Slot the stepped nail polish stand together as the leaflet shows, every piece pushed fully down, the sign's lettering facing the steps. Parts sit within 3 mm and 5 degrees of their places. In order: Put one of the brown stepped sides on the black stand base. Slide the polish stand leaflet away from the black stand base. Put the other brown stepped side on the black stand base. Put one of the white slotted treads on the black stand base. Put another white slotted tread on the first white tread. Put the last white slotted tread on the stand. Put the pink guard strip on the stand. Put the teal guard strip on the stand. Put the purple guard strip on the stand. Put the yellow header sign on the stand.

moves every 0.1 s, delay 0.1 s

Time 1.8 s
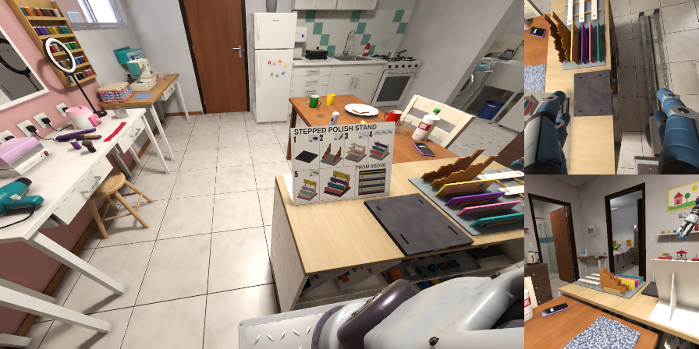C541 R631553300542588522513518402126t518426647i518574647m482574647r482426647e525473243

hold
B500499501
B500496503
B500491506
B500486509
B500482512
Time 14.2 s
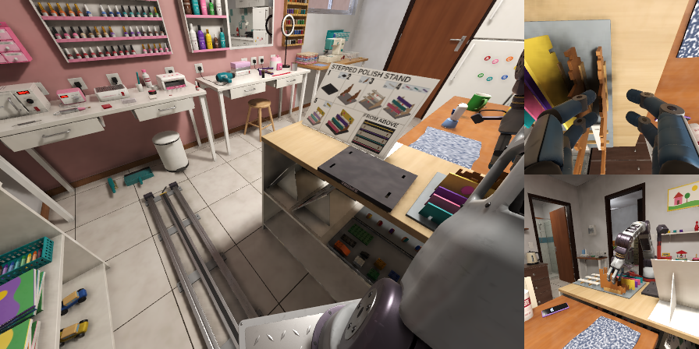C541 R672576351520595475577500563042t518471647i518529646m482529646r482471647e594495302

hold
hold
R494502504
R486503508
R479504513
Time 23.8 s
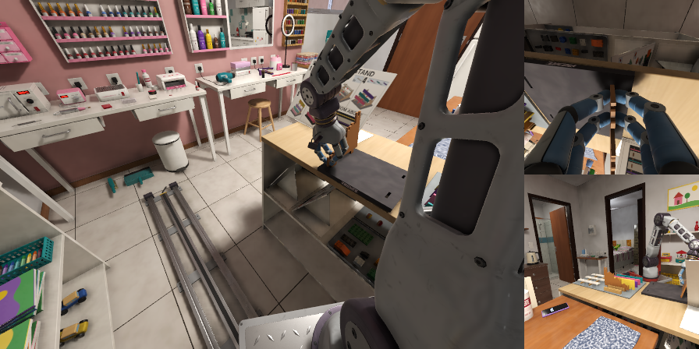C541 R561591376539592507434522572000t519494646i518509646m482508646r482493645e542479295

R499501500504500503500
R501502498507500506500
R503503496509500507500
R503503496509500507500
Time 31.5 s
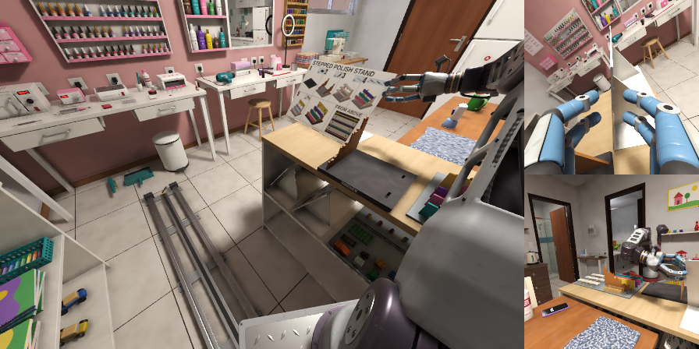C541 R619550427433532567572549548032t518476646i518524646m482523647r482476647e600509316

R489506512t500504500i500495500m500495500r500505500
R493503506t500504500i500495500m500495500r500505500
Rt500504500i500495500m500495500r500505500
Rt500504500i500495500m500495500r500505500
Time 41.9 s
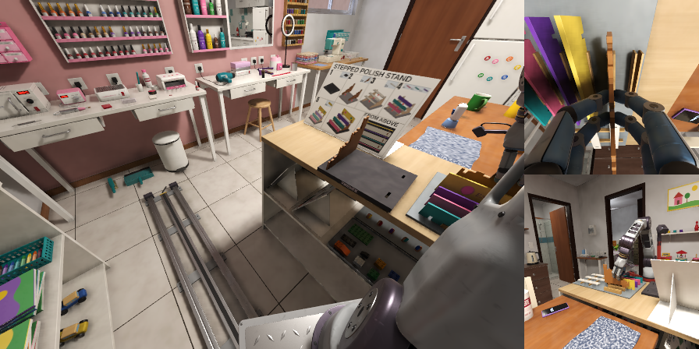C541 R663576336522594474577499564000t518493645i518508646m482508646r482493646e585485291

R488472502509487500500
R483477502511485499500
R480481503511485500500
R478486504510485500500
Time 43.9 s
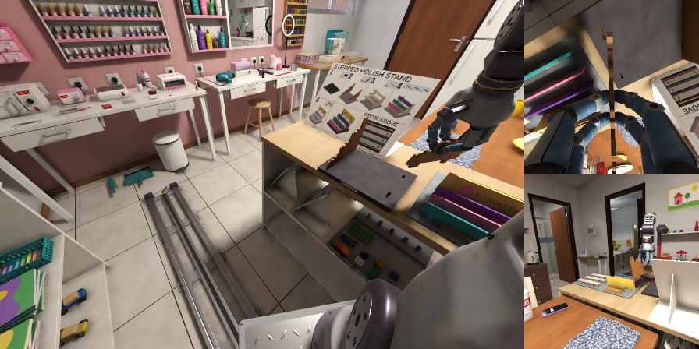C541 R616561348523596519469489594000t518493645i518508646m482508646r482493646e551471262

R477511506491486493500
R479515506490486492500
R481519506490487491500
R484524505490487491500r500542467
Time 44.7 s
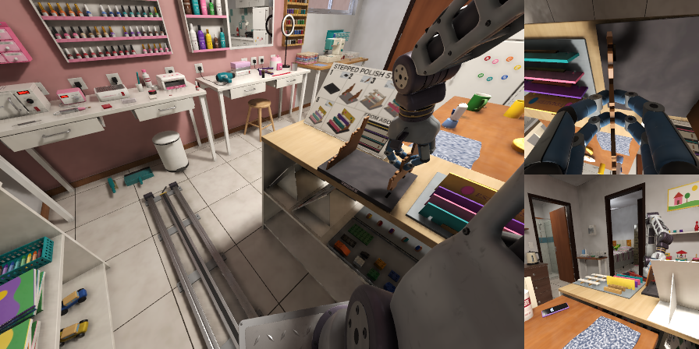C541 R602576351541591505439523576000t518493645i518508646m482508645r482493646e551472270

R499511500499498499500
R500506500
hold
hold
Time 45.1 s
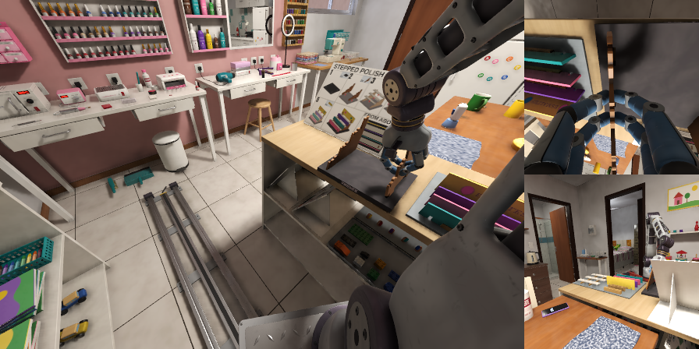C541 R602581351542591505437525574000t518493645i518508646m482508645r482493646e551472273

hold
R501502500501500499500
R502504501
R502505501
R501504501
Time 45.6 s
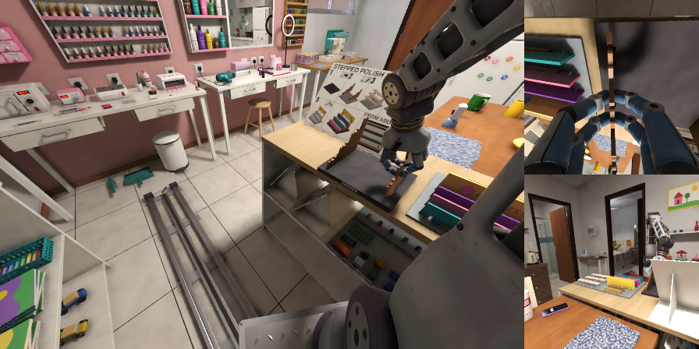C541 R602582351543590506438525574000t518493645i518508646m482508645r482493646e551472273

R499503501
R498503502
R498502502
R498501502501500500500
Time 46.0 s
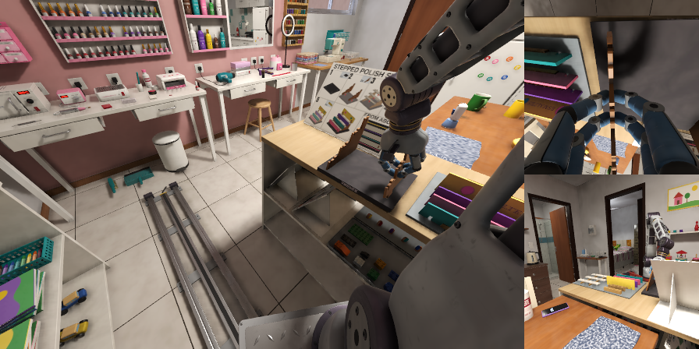C541 R602583352543590506438525574000t518493645i518508646m482508645r482493646e552472274

R500501500504500502500
R503502496507499505500
R505502493509500508500
R505502493509500508500
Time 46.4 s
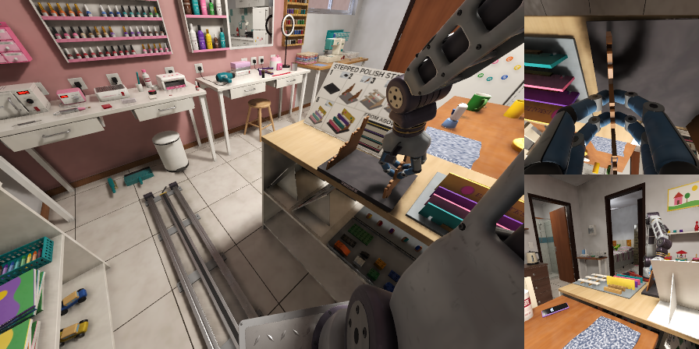C541 R603584351539591512436517575000t518493645i518508646m482508646r482493646e552472272

R503502496506500506500
hold
R500500500m500457466r500542468
hold
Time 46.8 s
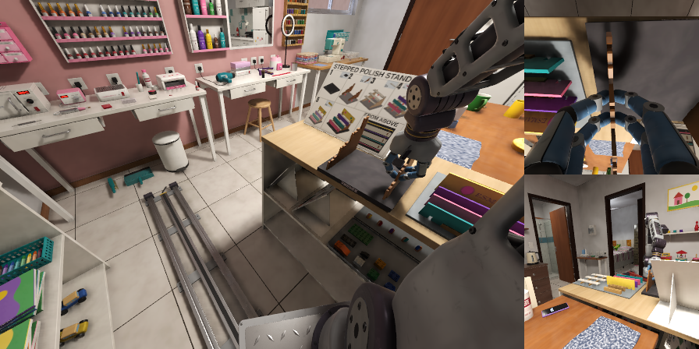C541 R604584350532593518435508576000t518493645i518508646m482508645r482493646e552471268

R500500499501500500500
R502501497504500503500
R504503495507500506500
R504504496
R502504498
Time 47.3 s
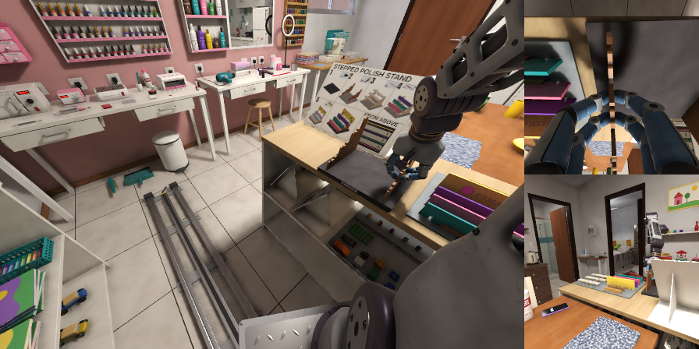C541 R604585349529593523435501576000t518493645i518508646m482508645r482493646e551471266

R500503499
R500502499
R500502500
hold
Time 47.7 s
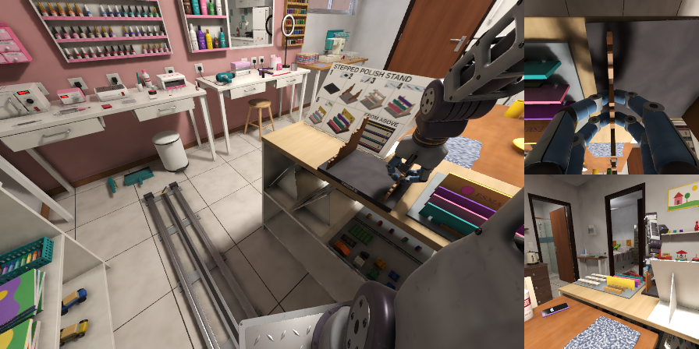C541 R605586349527593525435499576000t518493645i518508646m482508645r482493646e552471266

R500502500500500500500
hold
Rt500523487i500464476m500465477r500534479
R500501500t500508496i500486494m500487494r500513495
Rt500499500i500499500m500499500r500500501
R500501500i500501500m500501500r500500499
R500501500r500500499
Rt500500499m500500499r500500499
Rt500498499i500502499m500502499r500498499
Rt500493500i500507499m500506500r500493500
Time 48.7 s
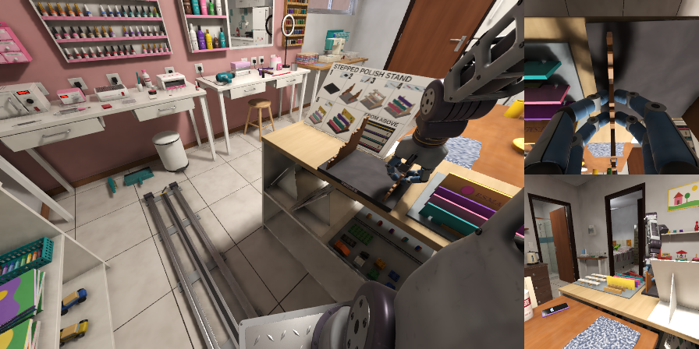C541 R605586349527593525435499576004t518491646i518510647m482511646r482491646e552471266

Rt500491501i500508500m500508501r500491500
R500496500t500496501i500504500m500504501r500495500
R500488500t500496500i500504500m500504500r500495500
R500479500t500494500i500506500m500506500r500494500
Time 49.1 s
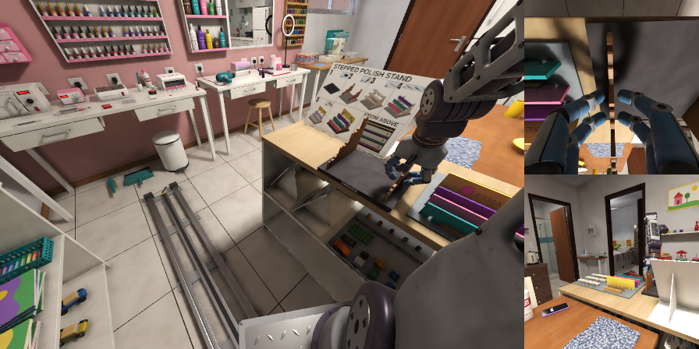C541 R605586349527593524435499576018t518483646i518517646m482517646r482483646e552471266

R501472500500502501500t500490500i500509500m500510500r500491500
R503466497500504503500t500489500i500511500m500512500r500489500
R508460491501508505500t500489500i500512500m500512500r500488500
R515459482502512507500m500508500
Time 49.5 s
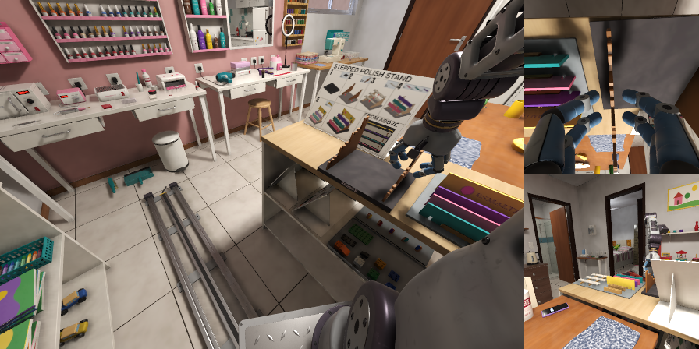C541 R605575348526593524437498578035t518474646i518525646m482525646r482475646e549471260

R522465471502515508500i500505500
R528475463502517507500
R531485459501518506500
R532493458501518504500
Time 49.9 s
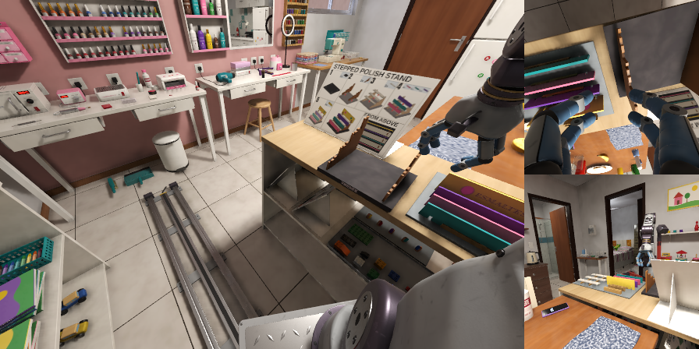C541 R613560337521595522455489588050t518467646i518533646m482533646r482467646e544470253

R531499459501519503500
R529502460501519501500
R528505462500520501500
R528507462500520500500
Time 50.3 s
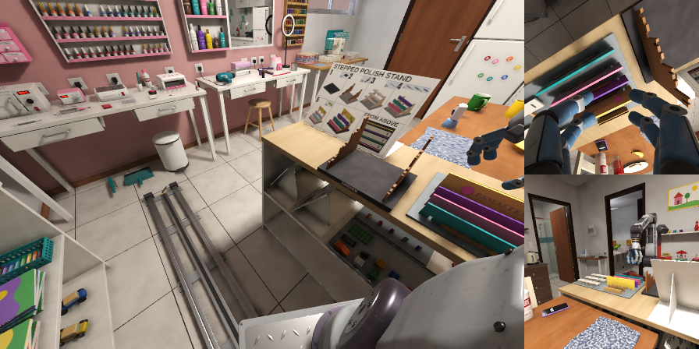C541 R626559320522596519480485597050t518467646i518533646m482533646r482467646e542470252

R528509463501519500500
R528509463502519500500
R527510464501519500500
R527511464501519501500
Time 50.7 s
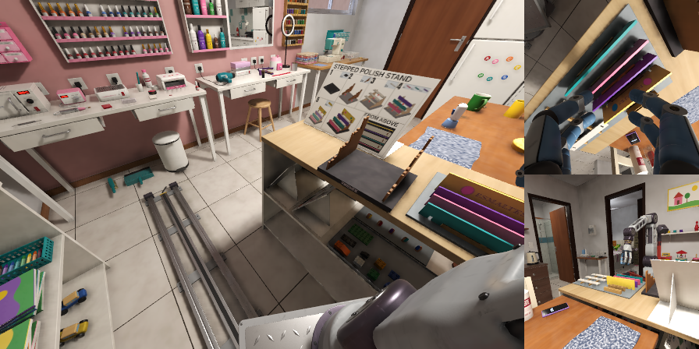C541 R638562305525596515508483598050t518467646i518533646m482533646r482467646e544470253

R527512464501519502500
R528512464501519503500
R528512464501519504500
R529512463500518506500
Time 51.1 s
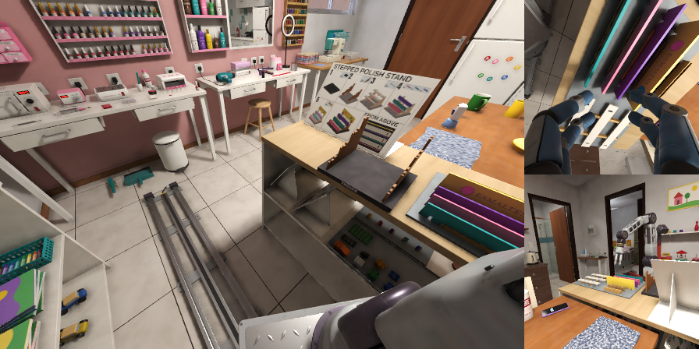C541 R650567289525596510534481592050t518467646i518533646m482533646r482467646e550471256

R529512463500517508500
R529513463500517509500
R529514463499517510500
R529516463498515511500
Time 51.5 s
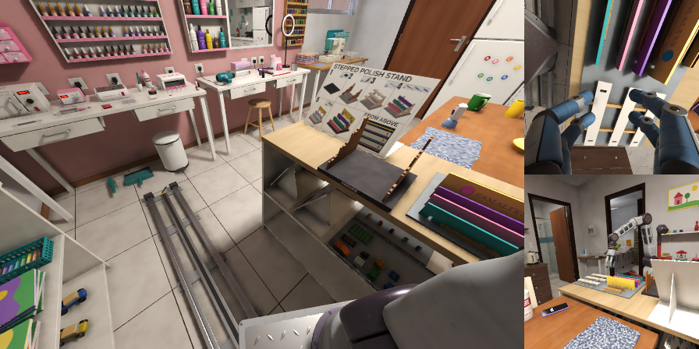C541 R661572274516598506558486580050t518467646i518533646m482533646r482467646e565472257

R528517465498513510500
R524518469499511508500
R517517477499509506500
R510515486499506504500
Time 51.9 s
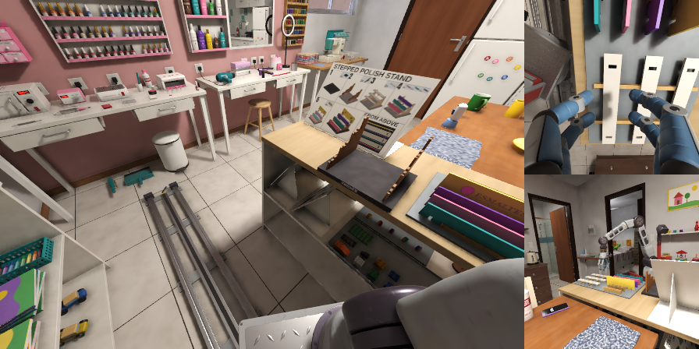C541 R672579259503600502574496567050t518467646i518533646m482533646r482467646e584478255

R505511495
R502508499
hold
hold
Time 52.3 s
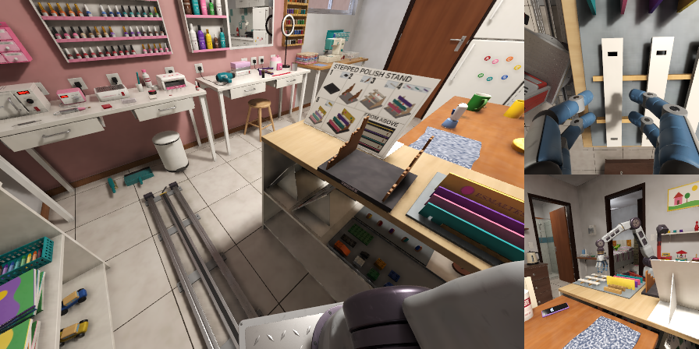C541 R675584256499600502577500563050t518467646i518533646m482533646r482467646e590480254

hold
R501507500499500500500
R502515500
R502522501499500499500
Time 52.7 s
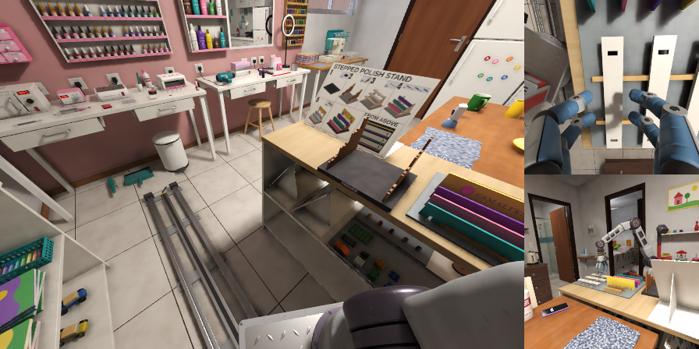C541 R675586256499600501577500563050t518467646i518533646m482533646r482467646e591481254

R502523501499501498500
R501520500
R501515500
R500508500
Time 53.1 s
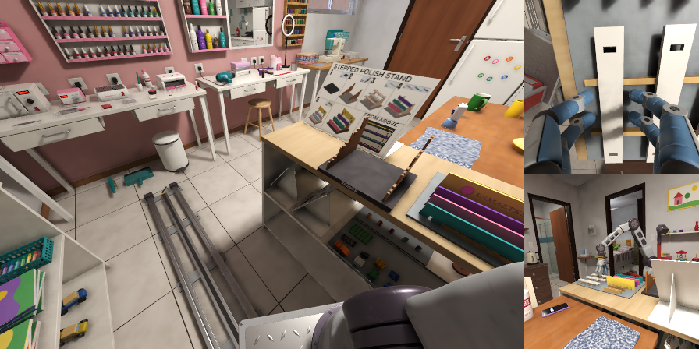C541 R676594256501600500578500563050t518467646i518533646m482533646r482467646e594482255

hold
R500500500
hold
Rt500501500i500498500m500499500r500501500
Rt500504500i500495500m500495500r500505500
Rt500508500i500492500m500492500r500508500
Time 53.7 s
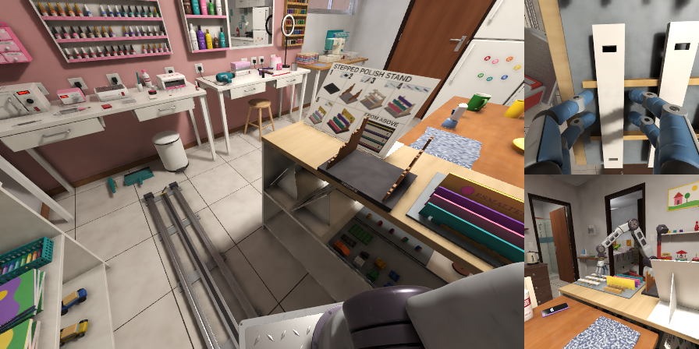C541 R676596256501600500578500563049t518467646i518532646m482533646r482467646e595483255

Rt500510500i500489500m500489500r500511500
Rt500511500i500490500m500490500r500511500
Rt500507498i500488497m500488497r500512497
Rt500519492i500471487m500471488r500528488
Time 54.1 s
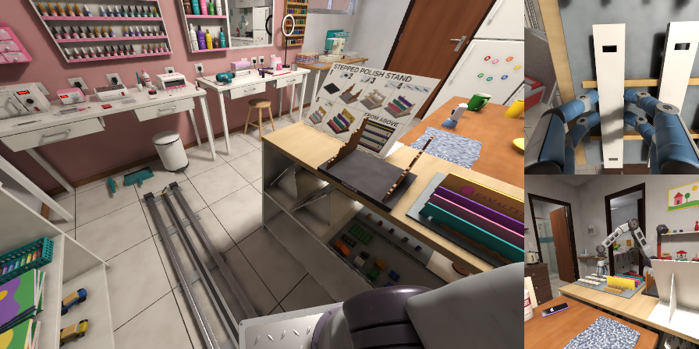C541 R676596256501600500578500563032t518476647i518524647m482524647r482476647e595483255

Rt500530485i500456474m500457475r500543475
Rt500532484i500455473m500455473r500544474
hold
hold
R499491501
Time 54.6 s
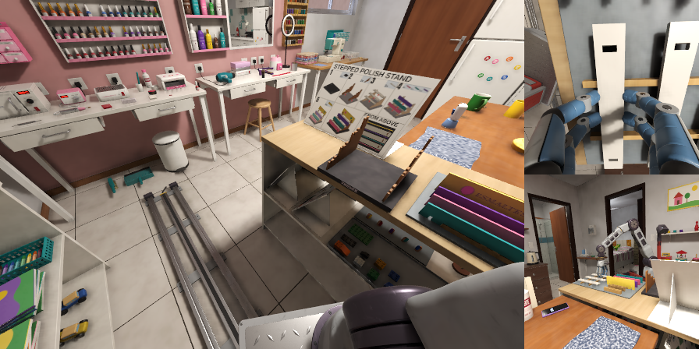C541 R676596256501600500578500563029t518477645i518522646m482523646r482477646e595483255

R497482503500500499500
R489474511500500497500
R480473520501500495500
R471474529501499493500
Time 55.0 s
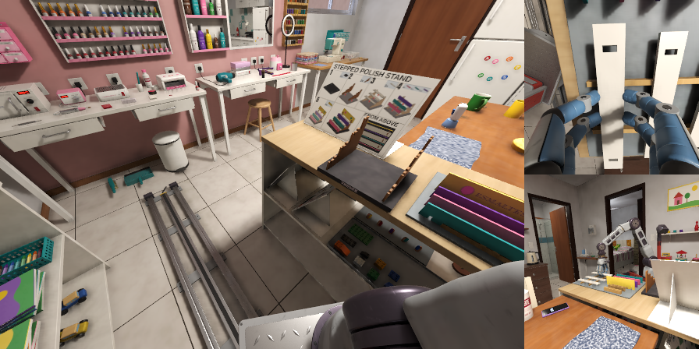C541 R674590258503600500578498563029t518477645i518522646m482523646r482477646e590480255

R466479535501499492500
R462483539502500492500
R461486540504500492500
R461489540505500493500
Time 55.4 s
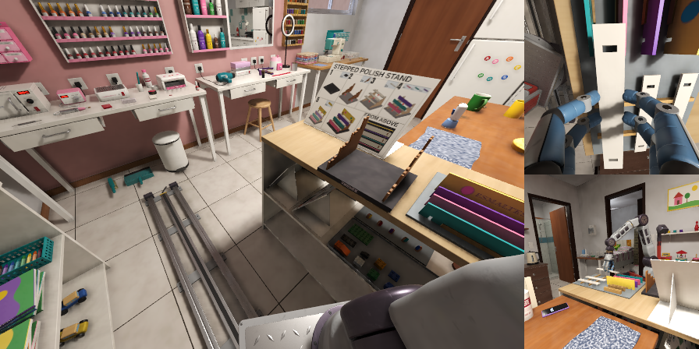C541 R661581271514599501577489563029t518477645i518522646m482523646r482477646e570473258

R461491540505499493500
R461492540505499494500
R461493540505499496500
R462494540505499499500
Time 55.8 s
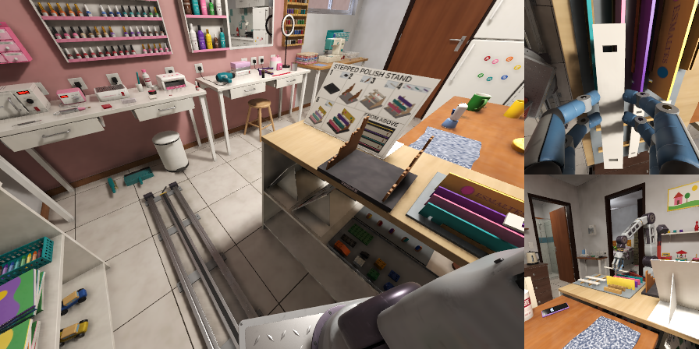C541 R645576288524597508574476562029t518477645i518522646m482523646r482477646e551471256

R462494541505499501500
R462495541505499503500
R462496541505499503500
R462496541504499504500
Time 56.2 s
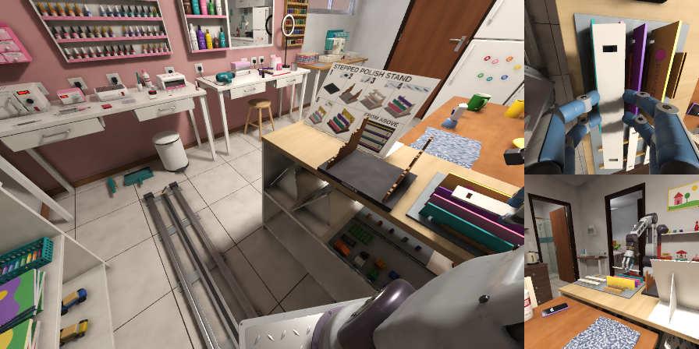C541 R629574305524596514574472562029t518477645i518522646m482523646r482477646e542470252

R462496541503499504500
R462498541502499506500
R462498542500499507500
R463499543498500508500
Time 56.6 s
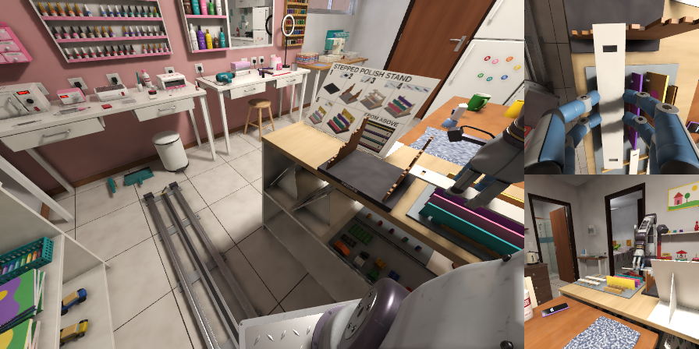C541 R613573322519596518574474561029t518477645i518522646m482523646r482477646e541470250

R463500543497500508500
R463501543496499508500
R462503543494499507500
R463506543493500506500
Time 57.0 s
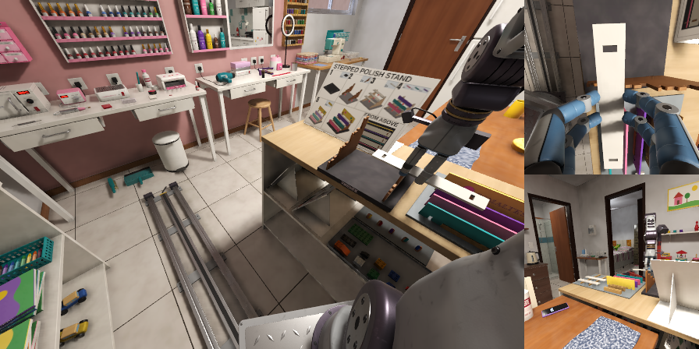C541 R597572339509599514576484563029t518477645i518522646m482523646r482477646e547470257

R464510542494500505500
R468515537495500504500
R473520530495500503500
R483520519
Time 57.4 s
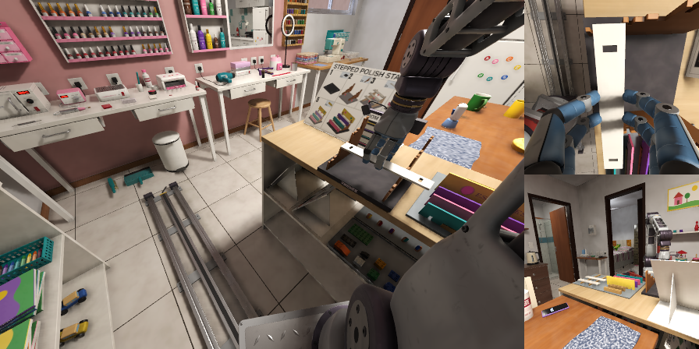C541 R581576356503600504577495564029t518477645i518522646m482523646r482477646e552472273

R492518510498500501500
R497514503
R499511501
hold
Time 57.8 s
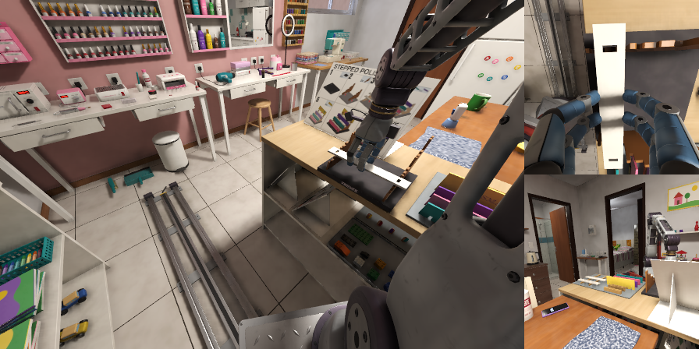C541 R576584361502600500577499564029t518477645i518522646m482523646r482477646e553474282

hold
hold
R501502502500499501500
R502504503
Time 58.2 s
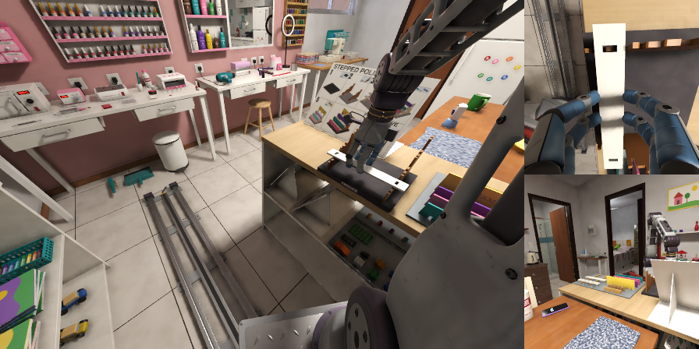C541 R576585361501600500577499564029t518477645i518522646m482523646r482477646e553474282

R502504502499499501500
R501503500
R500502500
hold
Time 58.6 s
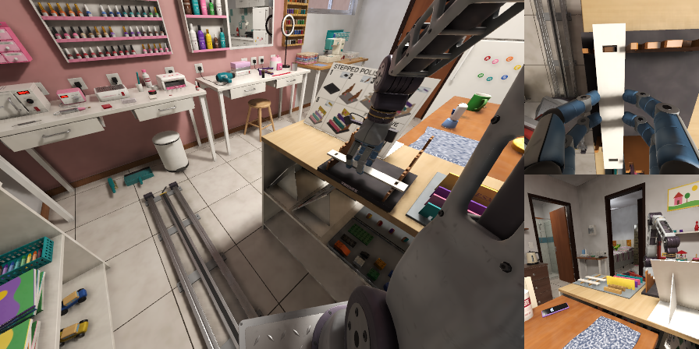C541 R577587362500600500576500565029t518477645i518522646m482523646r482477646e554475284

hold
R500499500
R499499501
hold
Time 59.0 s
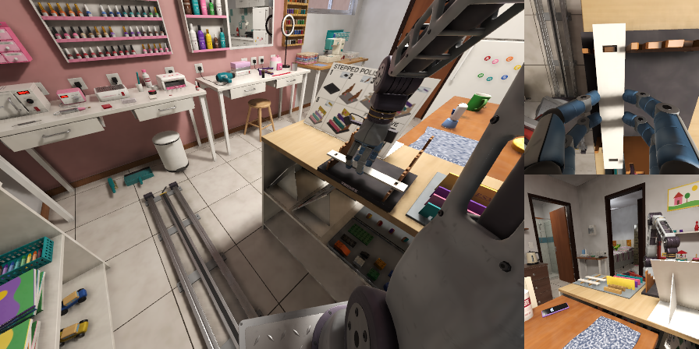C541 R577587362500600500576500565029t518477645i518522646m482523646r482477646e554475284

R500501500
hold
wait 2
R501499499
R501498499
